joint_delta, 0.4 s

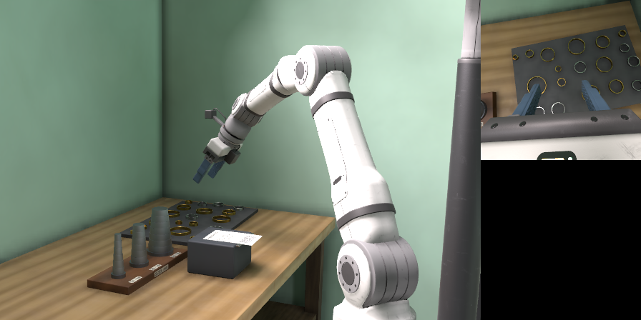R joints 45 27 86 31 44 121, 587 -417 156, 56 -6 -83, -9 -100 1, 68. Torso joints 359. Base. Camera -77 1003 465, 36 -92 -17, -93 -37 2

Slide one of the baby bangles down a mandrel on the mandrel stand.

R497542483559567317500 B500500500
